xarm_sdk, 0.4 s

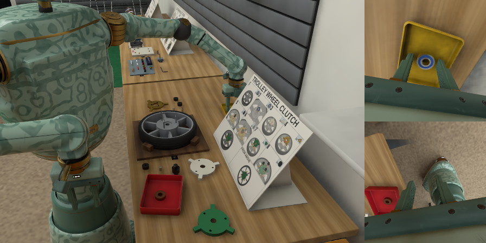R 387 -229 129, 0 0 -100, -71 -70 0, 42. L 392 629 9, 1 -1 -100, 71 71 0, 47. Base. Camera 888 -532 679, -48 71 -51, 83 56 -1
right.set_servo_cartesian([386.8, -228.5, 128.8, 179.9, 0.2, -45.4])
right.set_gripper_position(323)
left.set_servo_cartesian([391.8, 629.2, 8.9, -179.9, 0.8, 134.9])
left.set_gripper_position(365)
base.move(0.0, 0.0, 0.0)

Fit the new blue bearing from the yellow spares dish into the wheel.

right.set_servo_cartesian([386.6, -228.6, 128.9, 179.9, 0.2, -45.4])
left.set_servo_cartesian([391.8, 629.7, 8.5, -179.9, 0.8, 134.9])
left.set_gripper_position(0)
